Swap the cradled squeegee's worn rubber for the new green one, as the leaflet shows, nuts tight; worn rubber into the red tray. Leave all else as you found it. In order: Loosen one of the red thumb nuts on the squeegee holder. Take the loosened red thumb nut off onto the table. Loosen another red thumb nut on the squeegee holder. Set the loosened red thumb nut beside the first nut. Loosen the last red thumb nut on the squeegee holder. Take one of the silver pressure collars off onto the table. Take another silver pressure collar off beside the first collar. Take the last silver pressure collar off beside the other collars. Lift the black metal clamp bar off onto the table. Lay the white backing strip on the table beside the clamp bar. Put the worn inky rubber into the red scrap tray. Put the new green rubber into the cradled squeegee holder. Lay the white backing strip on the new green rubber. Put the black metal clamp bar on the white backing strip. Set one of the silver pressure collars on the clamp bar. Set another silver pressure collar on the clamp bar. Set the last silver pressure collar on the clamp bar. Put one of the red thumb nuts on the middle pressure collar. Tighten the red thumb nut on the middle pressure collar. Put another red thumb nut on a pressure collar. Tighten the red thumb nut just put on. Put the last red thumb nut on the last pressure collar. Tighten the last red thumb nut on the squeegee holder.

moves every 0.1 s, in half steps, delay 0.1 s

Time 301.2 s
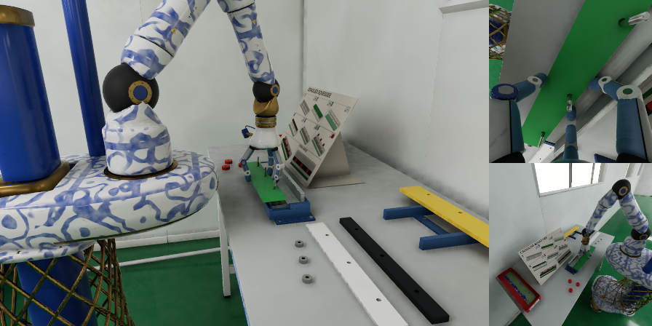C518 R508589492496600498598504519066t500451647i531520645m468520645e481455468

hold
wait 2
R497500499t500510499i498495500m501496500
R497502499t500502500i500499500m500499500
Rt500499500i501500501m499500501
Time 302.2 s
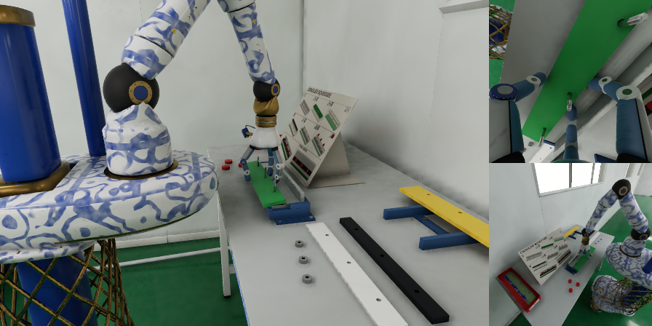C518 R508589492496600498598504519069t500449647i531522646m467522646e481455468

R500494500t500495500i518507501m484507500
R499484498t500498500i519507500m485506500
R501472497500502500500t500503500i499497497m503497498
R504450486498504501500t500509499i492495499m509494498
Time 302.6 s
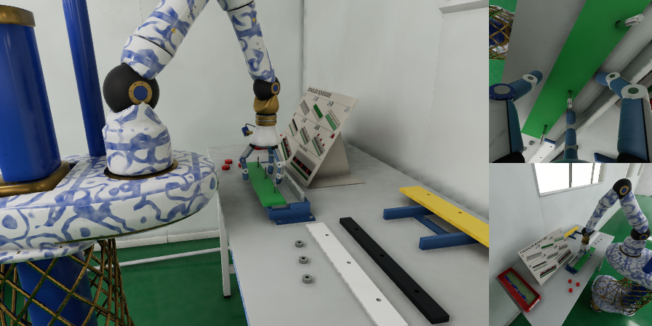C518 R508587492496600498598504519096t500444647i549528647m452528647e479453466

R511436471498506501500t500512499i490495499m510494498
R524446441497508499500t500512496i490494493m510494492
R533466414497510499500t500511492i493496494m506497494
R538484402497512499500t500506494i495497494m504498494
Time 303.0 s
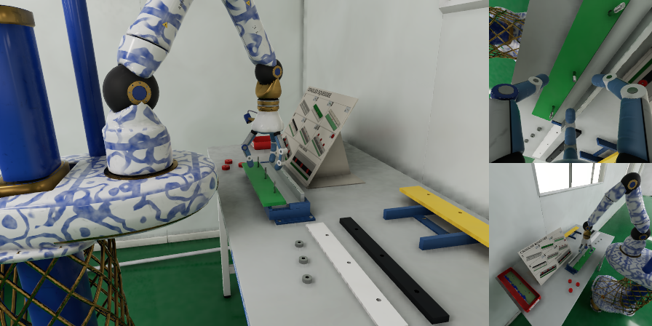C518 R511575483497600498599504514064t500458644i535520642m466519641e474447457

R538494398495512498500t500504495i498499498m500500499
R540500397495514498500t500502500i496498499m503498499
R541500399497514497500t500499501i499500499m501500499
R540500397497514497500t500500501i499499499m502499499
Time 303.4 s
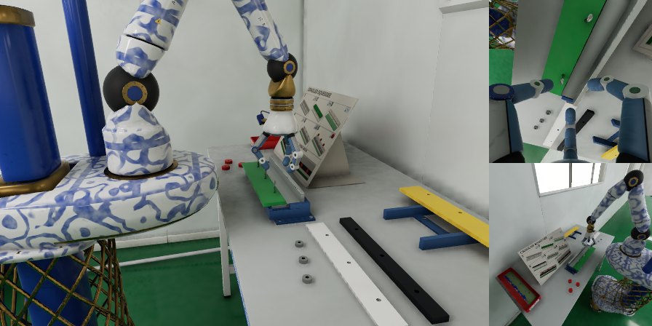C518 R520574462497600496600503504056t500464639i531518639m469518638e477446448

R538498398495516498500t500504499i495497497m505497497
R538500398495516498500t500501499i500501500m499500500
R538500398497516497500t500500498i502501500
R538500398497516497500m497502501
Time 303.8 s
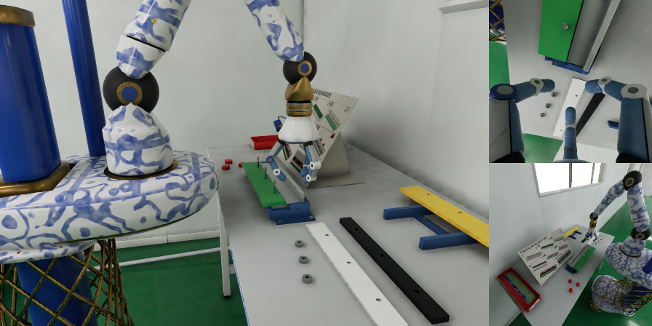C518 R528574440499600494600501493052t500465639i529517637m471517637e481447441

R538498398494516496500
R540500397494514496500
R540502397497514497500
R538506398497514497500
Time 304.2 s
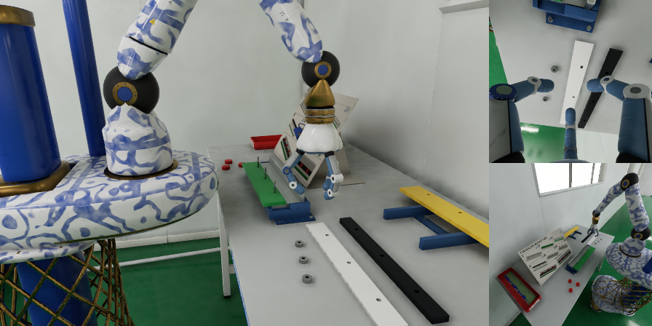C518 R537574418500600492598499482056t500464637i531518637m469518637e486450433

R538514402496514495500
R533538414496512495500
R526564429497510497500
R516580456499510498500
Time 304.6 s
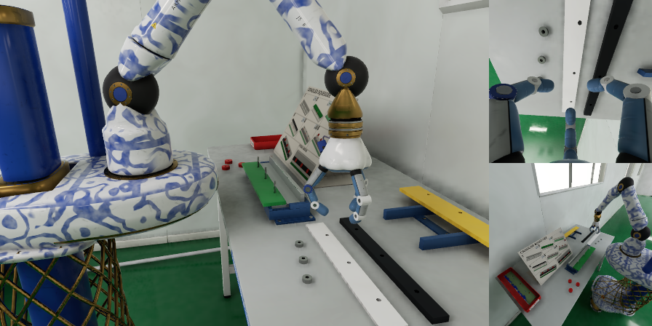C518 R544580398501600490596496472056t500464637i531518637m469518637e495459424

R508582480499508498500
R502562495499504496500
R500540500
R499518503499502498500
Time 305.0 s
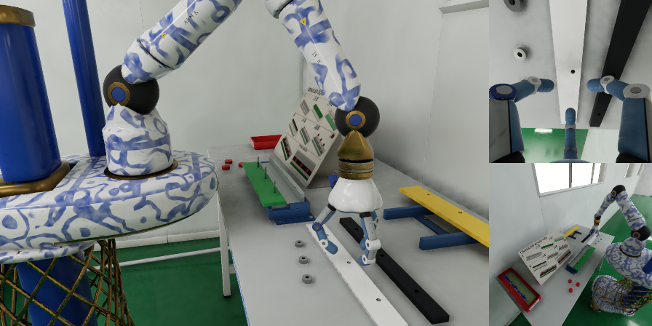C518 R546595394501599490595495468056t500464637i531518637m469518637e503467421

hold
R498500501500500500500
R500500500
R500500500
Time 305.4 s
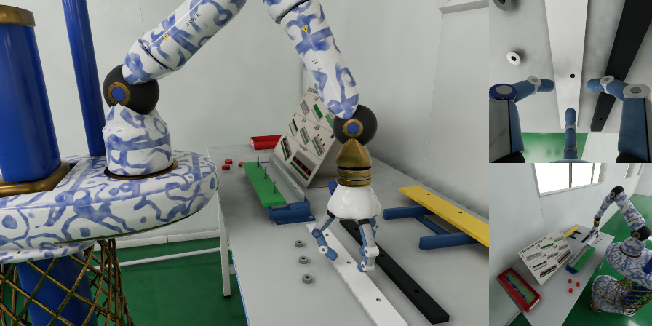C518 R546596394502599490594495467056t500464637i531518637m469518637e503468421

R500502500
R497504499
R497506497
R495508498
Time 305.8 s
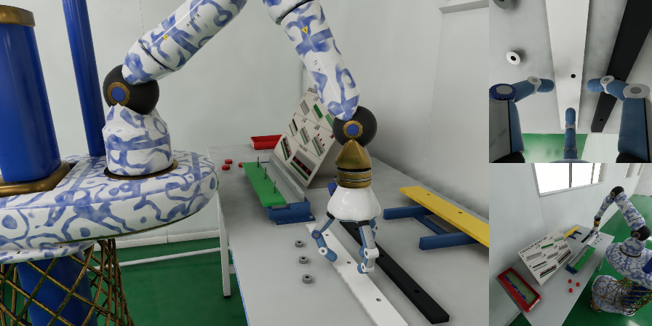C518 R546597394502599490594495467056t500464637i531518637m469518637e503468420

R495508498
R497508497502500499500
R499508498
R499510498
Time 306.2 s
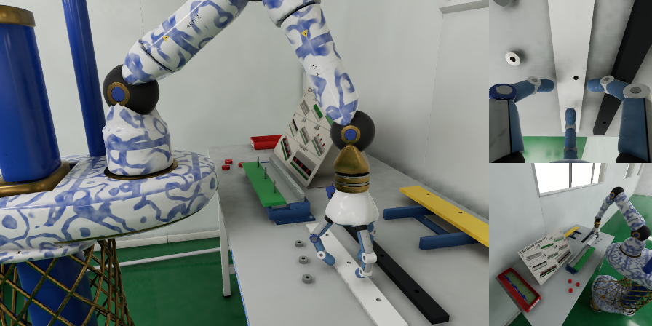C518 R545599393502600491594495467056t500464637i531518637m469518637e504469419

R497510499
R497510499
R500510500
R501510502
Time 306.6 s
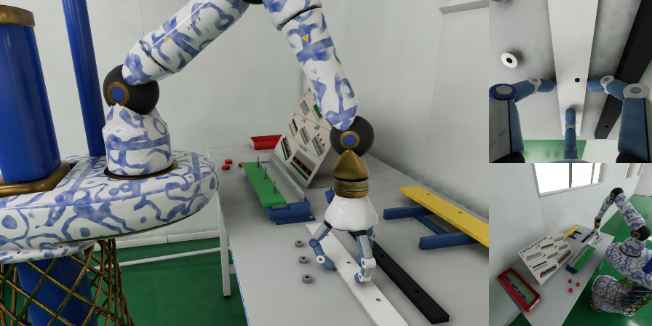C518 R545601393502600491594495467056t500464637i531518637m469518637e505470418

R500500500
hold
hold
hold
hold
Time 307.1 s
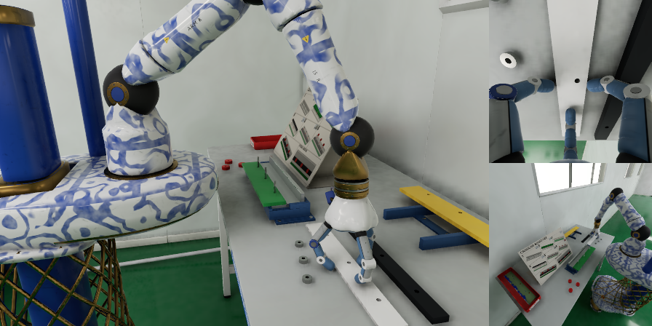C518 R545601393502600491594495467055t500465637i531518637m469518637e505470418

Ri500501501
Rt500501499i498499498m502499498
Rt500505495i493496495m507496495
R500502500t500510496i491495496m509495496
R500502500t500501500i498499500m502499500
R500504500t500502500i497497499m502499500
R500506500t500503499i496496498m502499499
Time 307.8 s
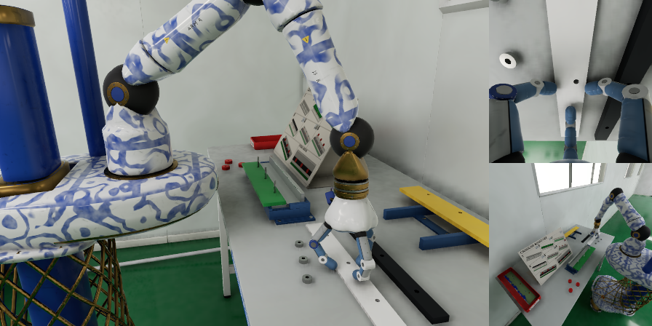C518 R545601393502600491594495467045t500469635i527517635m475515634e505471418

Rt500504498i494495495m504497496
Rt500506496m504498496
hold
hold
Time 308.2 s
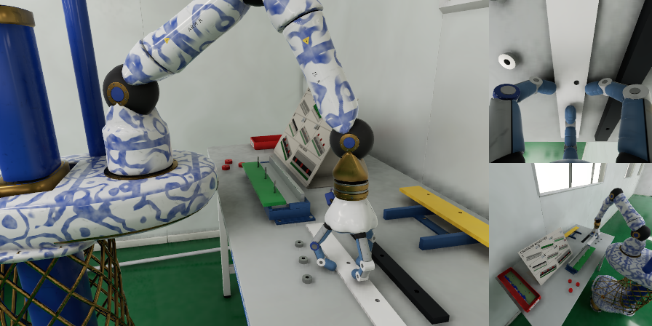C518 R545602393502600491594495467042t500468634i526518633m479512630e505471418

hold
Ri495493497
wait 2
R500500500504500501500
R502498499509500501500
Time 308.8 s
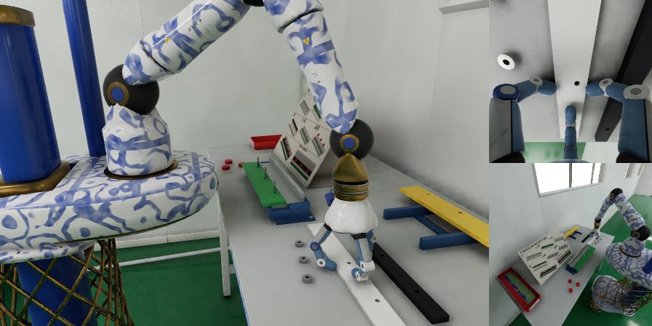C518 R545602393502600492594496467042t500468633i526518633m480512630e505471417

R501494497514502504500i496492496
R499484498514500504500
R499460498511500502500
R500432500
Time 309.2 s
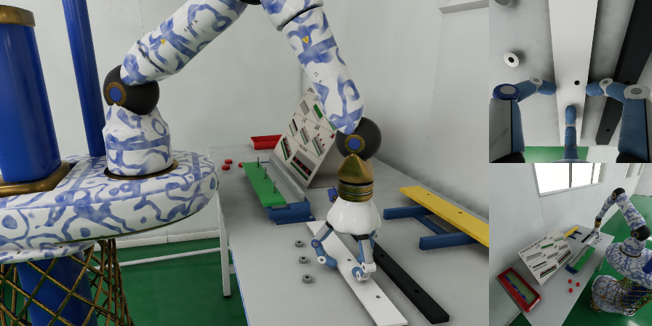C518 R545598393500600501594500467042t500468633i527518633m480512630e502469412

R498410507
R495404523500500500500
R487420553
R478446582
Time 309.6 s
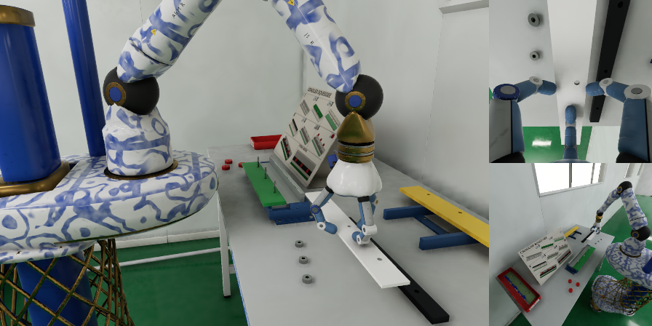C518 R543580398501600501594500467042t500468633i527518633m480512630e492457418

R474472600
R472490607
R473498609
R473500609
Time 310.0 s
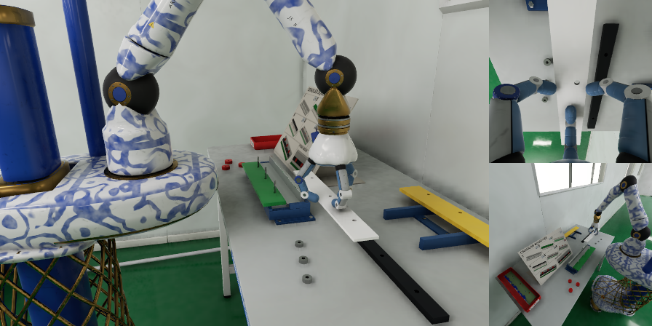C518 R538576420500600501594500467042t500468633i527518633m480512630e487451429

R473498609
R473498609
R471500610
R471500610
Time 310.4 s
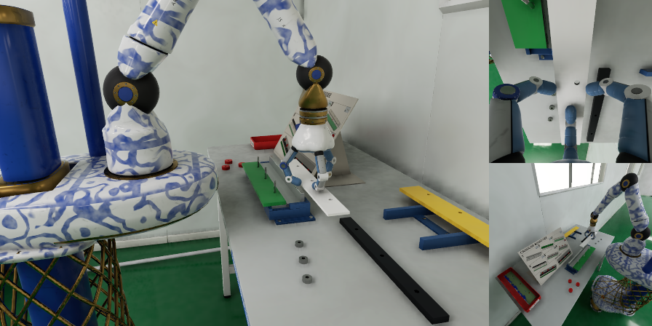C518 R531576444500600501594500467042t500468633i527518633m480512630e483449441

R472498607
R472498607i495492497m499500500
R472500607
R472500607
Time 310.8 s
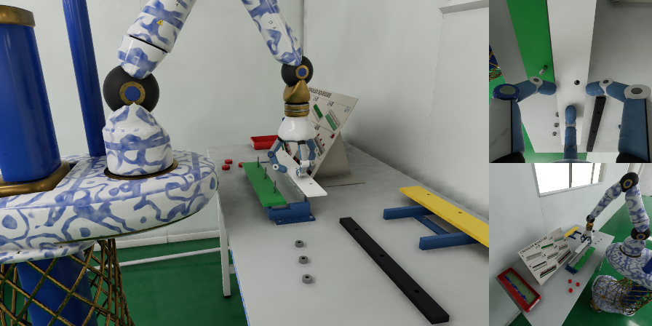C518 R525576466500600501594500467043t500468633i527517633m479512630e480448452

R474500600
R478500588
R485508560
R492514532
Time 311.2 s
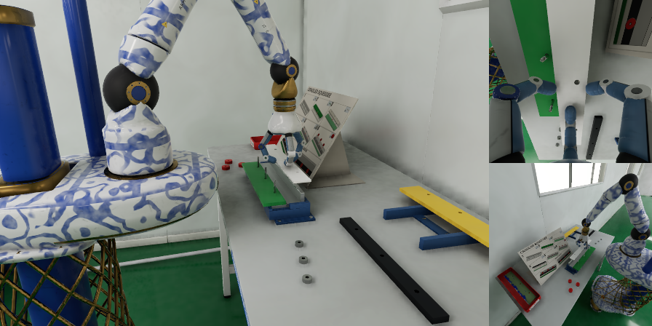C518 R521577485500600500594500467043t500468633i528517633m479512630e478450461

R496510512
hold
hold
hold
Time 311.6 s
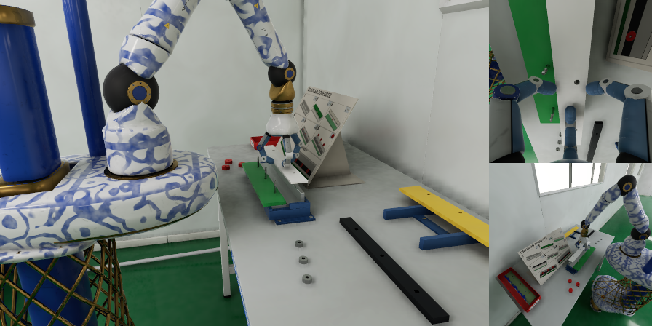C518 R520579486500600501594501467043t500468633i528517633m479512630e478451462

R493498498
R480500498
R463500498497500499500
R451500498496502499500
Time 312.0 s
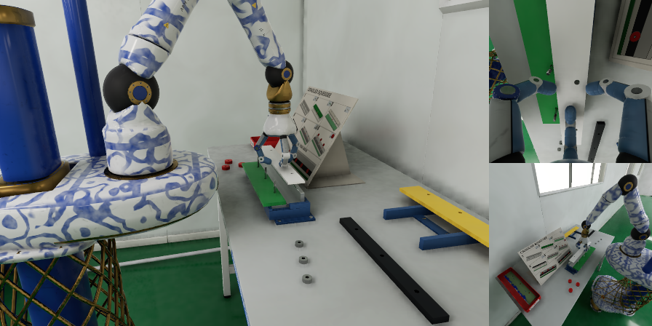C518 R516579486500600500594500467043t500468633i528517633m479512630e476450462

R451502498
R461506499
R476510498
R489512500
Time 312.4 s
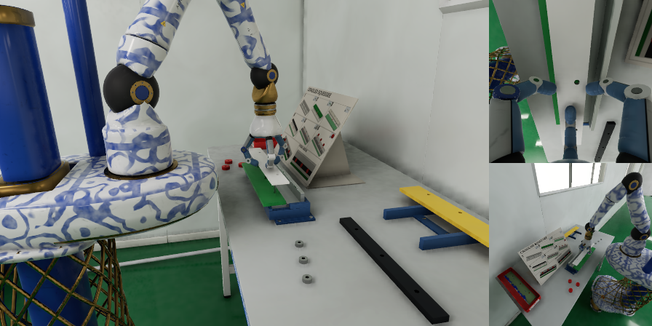C518 R508580485500600499594499466043t500468633i528517633m479512630e473448463

hold
R500502500
hold
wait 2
R500500500499500498500
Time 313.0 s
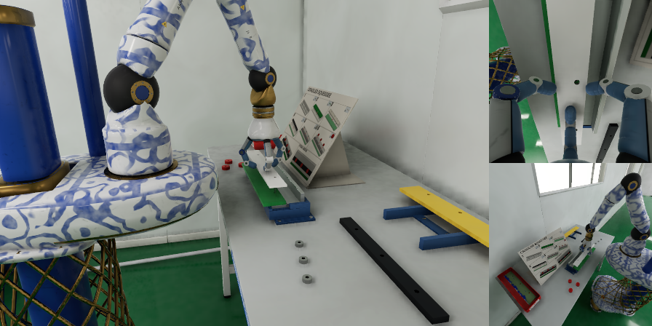C518 R507581485500600499594500466043t500468633i528517633m479512630e473449464

R497504499501500496500
R497506499
R497508499
R500510500
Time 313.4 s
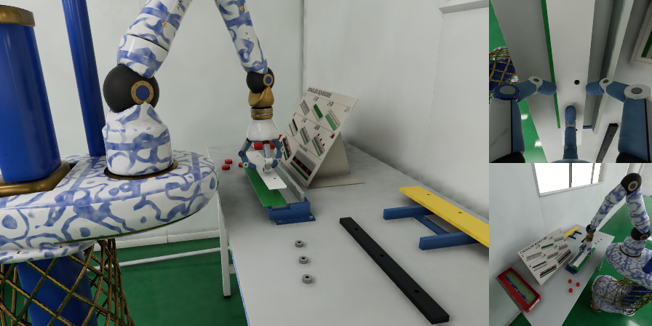C518 R507583485502600499594498466043t500468633i528517633m479512630e473449465

R500510500
R500510500
R500510500
R500510500
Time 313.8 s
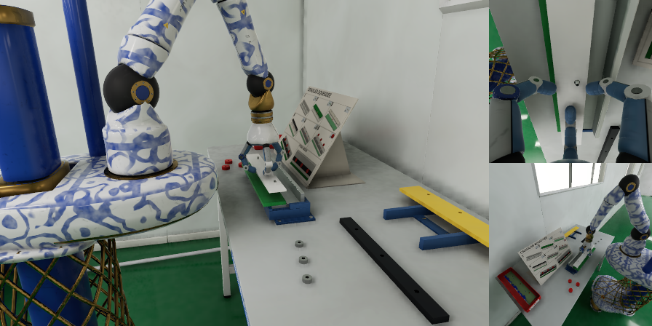C518 R507585485502600499594498466043t500468633i528517633m479512630e475450466

R500510500
R500510500
R500510500
R500510500
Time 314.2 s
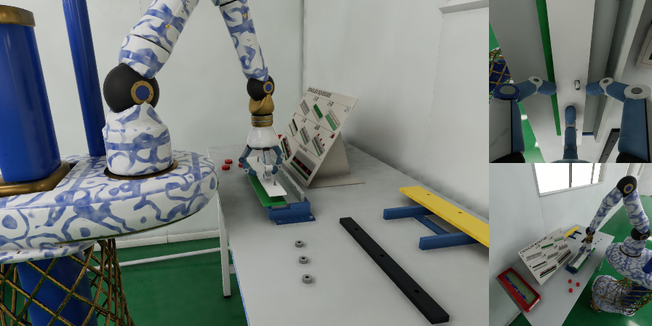C518 R507588485502600499594498466043t500468633i528517633m479512630e476452467

R500510500
R498510501
R497510499
R499510498
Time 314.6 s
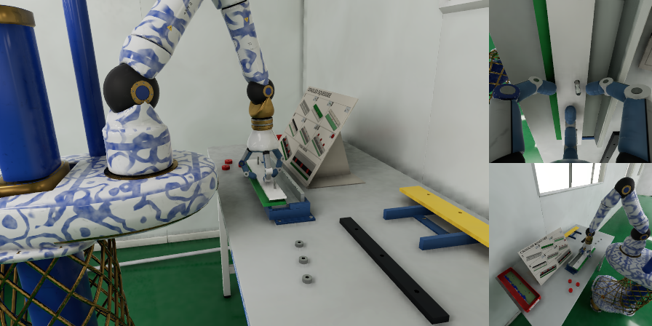C518 R507590485502600499594498466043t500468633i528517633m479512630e478453468

R500508500
R500506500
R500498500
Ri495491497
hold
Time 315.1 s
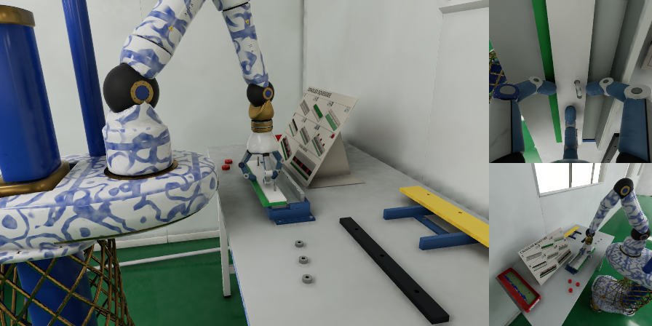C518 R507591485502600499594498466043t500469633i528517633m479512630e478454469

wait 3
R500502500t500504498i496494498
Rt500501499i499498499
Rt500500501i500500501
R500500500t500499502i501501502m499501500
R500498500t500498503i502501503m498501500
R500496500t500497503i503502504m497502500
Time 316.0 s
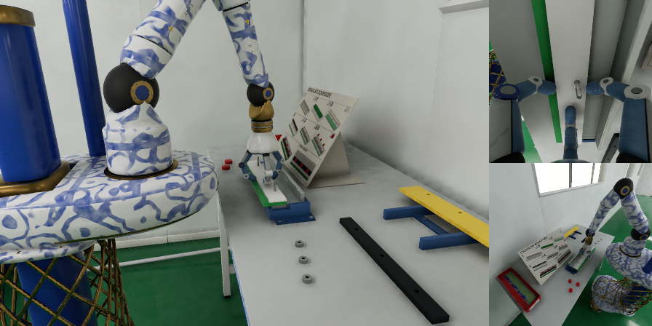C518 R507591485502600499594498466045t500468634i529518635m478513630e478454469

R500494500t500496504i503501504m497502501
R500492500t500496503i501500501
R500484500t500497501
R501470497t500502498i497498496
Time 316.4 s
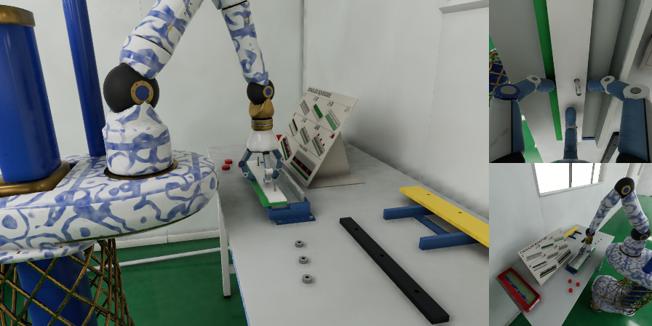C518 R507589485502600499594498466052t500463638i531519638m475514630e477452468

R510446486500496500500t500504496m497501502
R522430471500494500500m497502503
R540442444498492501500i500499499m497502503
R556464423499488503500
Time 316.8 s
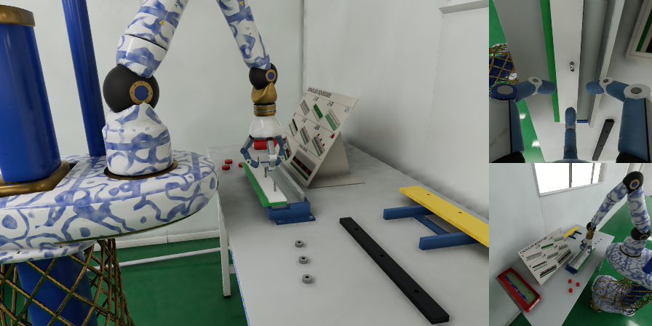C518 R511577479502600499595498470049t500467634i529517634m473516633e472446458

R566484409499486503500
R566496405498486501500m499500500
R565500407500484500500
R565500407500484500500
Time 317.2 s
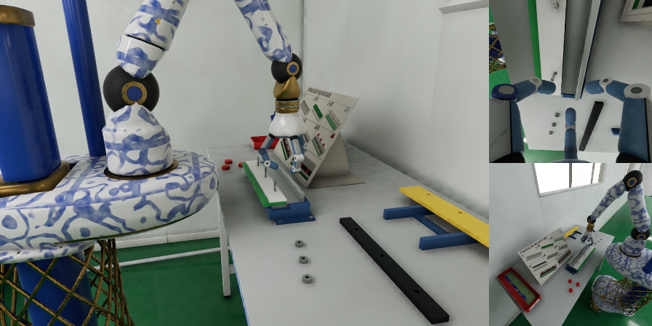C518 R525575460501600500598499481050t500467634i529516634m472516634e478447448

R566500405498484501500
R567500407498482501500
R567500407500482500500
R567500407500482500500
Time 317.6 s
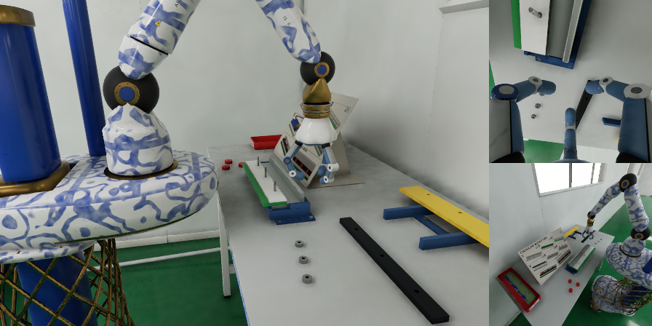C518 R540575440500600500600500494050t500467634i529516634m471516634e487451438

R566500405500482500500
R565502407499484498500
R565504407499484498500
R566510409499484498500
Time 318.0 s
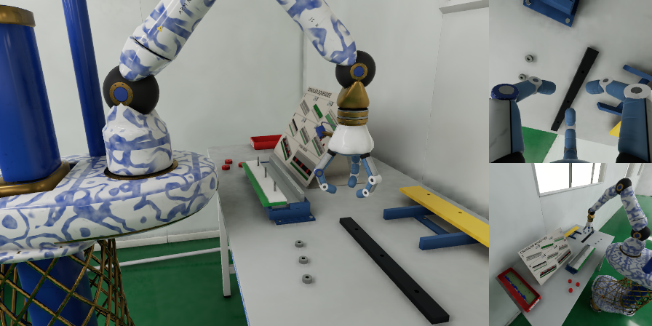C518 R554575420500600500600500506050t500467634i529516634m471516634e495457427

R559532416500486500500
R551556427500488500500
R534576452499490498500
R517584477499492498500
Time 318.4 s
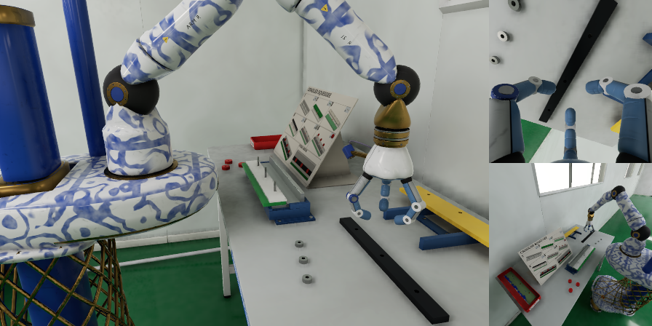C518 R565585405499600501599501516050t500467634i529516634m471516634e505470418

R506568494497494497500
R502544499
R499520503499498498500
hold
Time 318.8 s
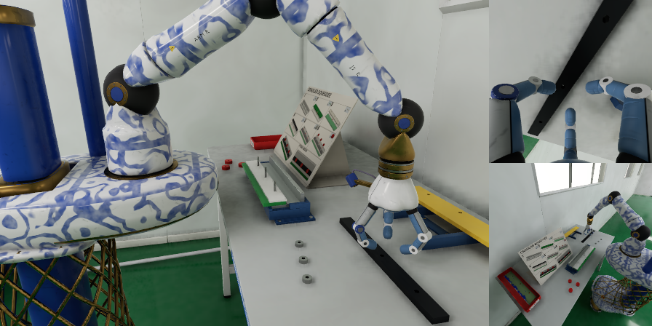C518 R565596404500600500598500519050t500467634i529516634m471516634e509477416

hold
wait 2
R500500500
R497502499
R497504499
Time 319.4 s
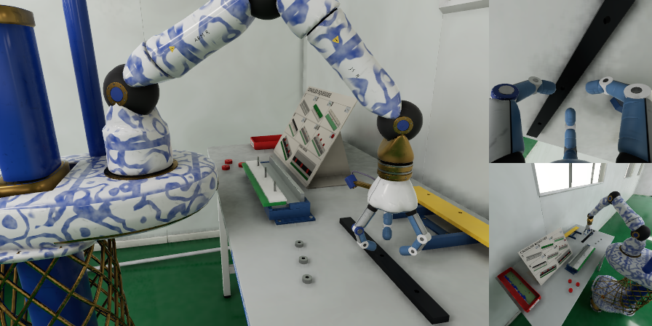C518 R565596404500600500598500519050t500467634i529516634m471516634e509477416

R497506497500502500500
R498508494
R496510495
R497510497
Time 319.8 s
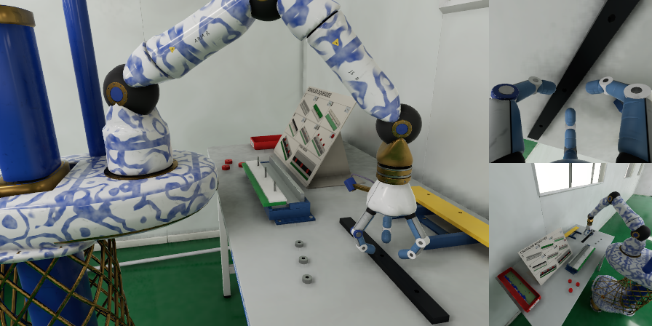C518 R565598403500600500598500518050t500467634i529516634m471516634e509478416

R497510497500502500500
R497510497
R499510498
R499512498
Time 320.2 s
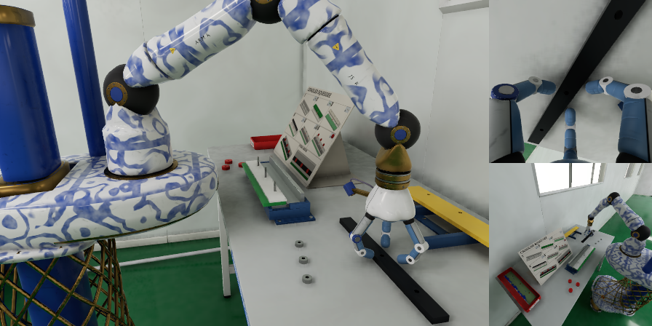C518 R564600403500600500599500517050t500467634i529516634m471516634e510479415

R499512498
R500510500
R500510500
R500510500
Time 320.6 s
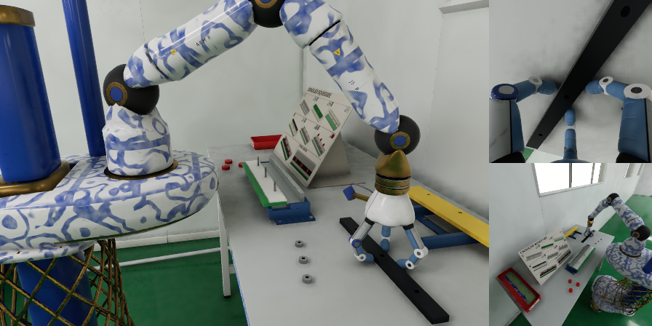C518 R564602403500600500599500517050t500468634i529516634m471516634e510481415

R500500500
Rt500499501
hold
hold
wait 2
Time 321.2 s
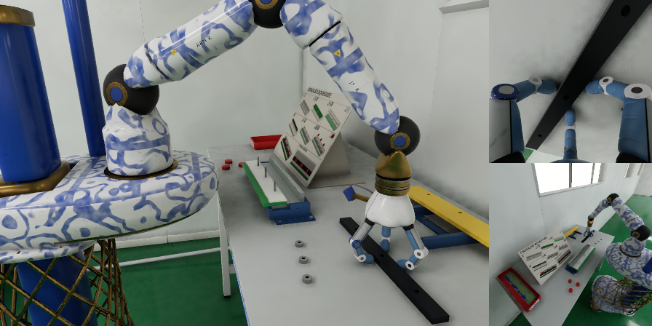C518 R564602403500600500599500517050t500467634i529516634m471516634e510481415

Rt500501499i498499499m502499499
R498500501t500507499i493496499m507496499
R498498501t500512499i489494499m511494499
hold
Rt500494500i502501499m505497499
Rt500505497i498497498m502497498
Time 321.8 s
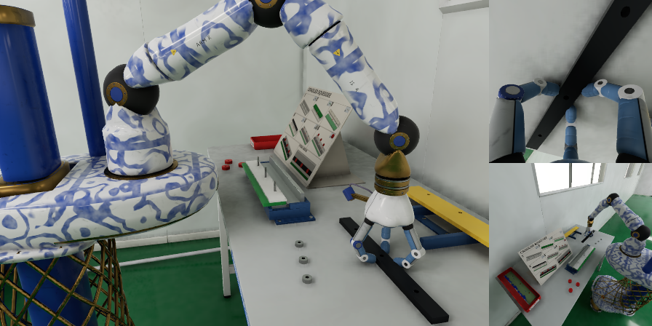C518 R564602403500600500599500517035t500474635i521514634m479514634e510480415

Rt500510495i493494495m505494495
Rt500515494i487492493m511492493
Rt500514493i487491492m513491491
Rt500514493i491491493m510490492
